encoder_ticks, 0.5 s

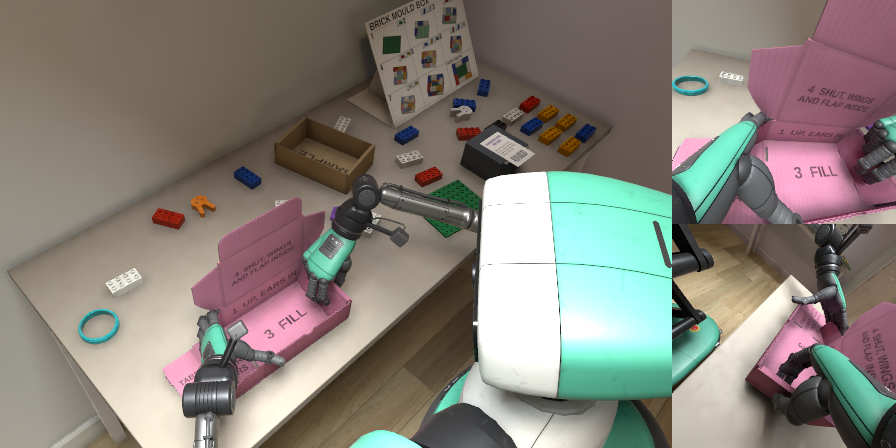R joints 47 41 -44 99 81 -81 -51, 459 -115 44, 0 -7 -100, -2 100 -7, 15, tips 16 35 123, 24 66 125, 7 66 125, -10 42 59, -22 40 53. L joints 20 45 -34 115 49 -40 64, 481 61 49, -1 -79 -61, -99 -7 10, 96, tips 15 36 106, 21 -130 107, 4 -131 108, -12 -131 104, -31 -125 84. Torso joints 243. Base. Camera 8 378 945, 46 -51 -73, -70 -71 5
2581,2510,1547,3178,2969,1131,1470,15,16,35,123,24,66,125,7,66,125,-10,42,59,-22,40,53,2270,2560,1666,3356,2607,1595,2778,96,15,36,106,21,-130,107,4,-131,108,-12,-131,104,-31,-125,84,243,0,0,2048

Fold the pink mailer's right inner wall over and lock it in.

2574,2507,1542,3163,2962,1140,1456,0,17,52,117,23,54,121,6,54,120,-10,42,56,-22,42,52,2260,2553,1661,3343,2593,1623,2764,96,2,30,108,21,-128,109,4,-130,108,-12,-132,104,-30,-125,84,243,0,0,2048
